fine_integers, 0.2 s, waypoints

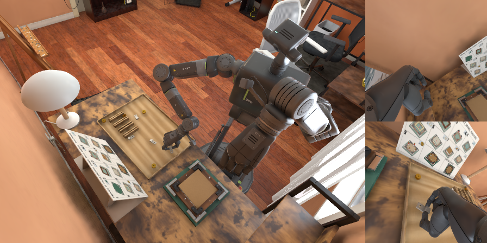R 370 -289 31, 0 1 -100, 78 -63 0, 4, tips 18 33 106, 18 60 108, 6 44 63, -10 41 57, -22 41 51. L 581 34 620, 0 0 -100, -97 25 0, 6, tips 17 -32 106, 18 -62 108, 6 -43 74, -10 -41 66, -22 -39 59. Base. Camera 893 35 1145, -53 -27 -81, -56 82 8
36969,-28912,3118,-28318,-13456,-71,382,1795,3272,10616,1814,5952,10811,624,4356,6341,-1017,4103,5686,-2159,4115,5141,58120,3430,62007,-19246,24808,43,574,1719,-3202,10606,1772,-6213,10841,649,-4338,7433,-968,-4055,6633,-2165,-3865,5928,0,0,0

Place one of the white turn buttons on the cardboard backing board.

37505,-27404,5954,-28067,-14161,72,0,1797,3644,10384,1947,5235,10458,623,4558,6263,-1027,4212,5633,-2138,4164,5082,58077,3405,62052,-19237,24803,40,559,1676,-3204,10658,1738,-6178,10831,646,-4342,7447,-970,-4061,6620,-2147,-3858,5927,-1,3,2
